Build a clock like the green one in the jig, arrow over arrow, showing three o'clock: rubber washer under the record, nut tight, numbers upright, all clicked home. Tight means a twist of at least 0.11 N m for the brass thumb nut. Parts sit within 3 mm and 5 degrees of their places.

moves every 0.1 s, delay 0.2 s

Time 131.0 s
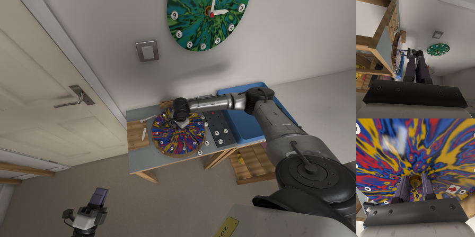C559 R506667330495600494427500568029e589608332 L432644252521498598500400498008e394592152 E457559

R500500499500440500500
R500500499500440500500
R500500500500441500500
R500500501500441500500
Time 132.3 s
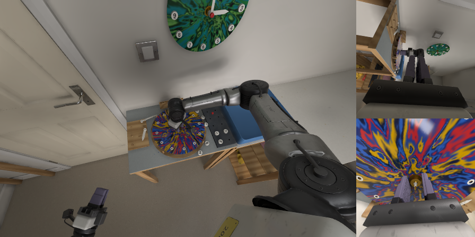C559 R506668330506600495444500417028e582603336 L432644252521498598500400498008e394592152 E457559

hold
R500500500500500500497
hold
R500500500500500500497
hold
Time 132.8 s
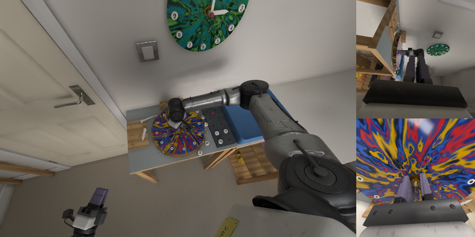C559 R506668330506600495444500417021e582603336 L432644252521498598500400498008e394592152 E457559

hold
R500500500500504500500
R500500500500523500500e502499500
R500500500500544500497
R500500500500556500500
R500500499500558500500
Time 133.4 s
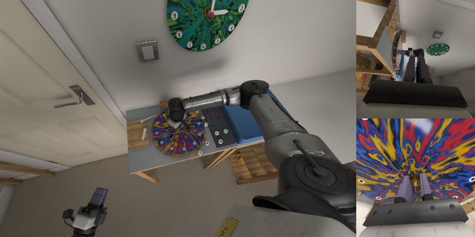C559 R506668330506600495433500426021e583603336 L432644252521498598500400498008e394592152 E457559

R500500500500558500500
R500500500500557500500
R500500500500558500500
R500500500500558500500
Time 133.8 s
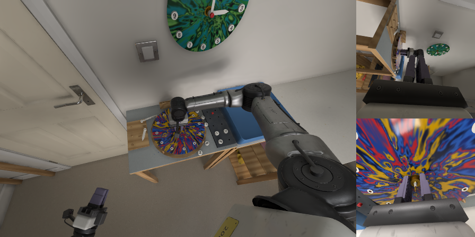C559 R506668330500600492400500499021e586605334 L432644252521498598500400498008e394592152 E457559

R500500500500558500500e506504497
R500500500500558500500
R500500500500558500500
R500500500500558500500
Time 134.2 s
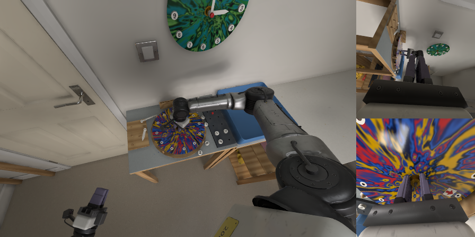C559 R506668330494600495433500574021e589608332 L432644252521498598500400498008e394592152 E457559

R500500500500557500500
R500500500500558500500
R500500500500558500500
R500500500500557500500
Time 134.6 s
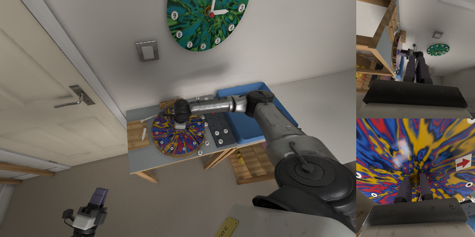C559 R506667330492600501510500599021e591611330 L432644252521498598500400498008e394592152 E457559

R500500500500557500500
R500500500500558500500e495512494
R500500501500558500500
R500500501500554500500
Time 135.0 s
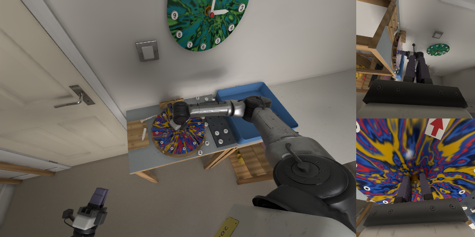C559 R506668330496600506581500558021e589617327 L432644252521498598500400498008e394592152 E457559

R500500500500535500497
R500500500501513500497
hold
R500500500500500500500
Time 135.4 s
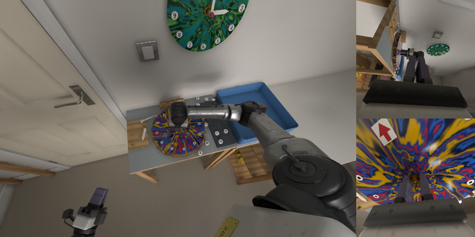C559 R506667330501600508600500491021e587622324 L432644252521498598500400498008e394592152 E457559

hold
hold
R500500500500522500500
R500500500500544500500
R500500500500553500500
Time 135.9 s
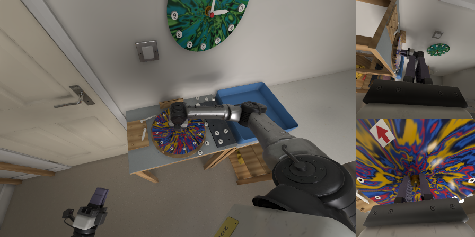C559 R506667330501600508599500486021e587623324 L432644252521498598500400498008e394592152 E457559

R500500500500550501507e494513491
R500500500500532500507
R500500500500512500507
R500500500
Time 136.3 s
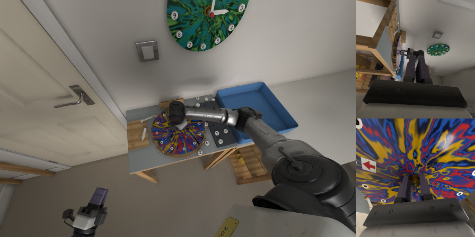C559 R506667330506600505566500425020e584628320 L432644252521498598500400498008e394592152 E457559

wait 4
R500500500501500500510
R500500500501500500508
R500500500500500500500
hold
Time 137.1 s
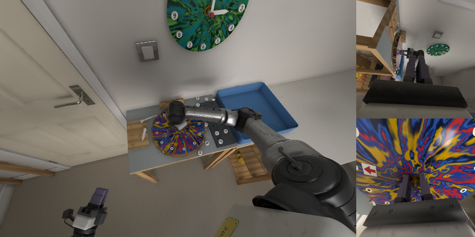C559 R506667330506600505563500422020e584629320 L432644252521498598500400498008e394592152 E457559

R500494500
R500482500
R505471503498501502500
R513465507495503506500
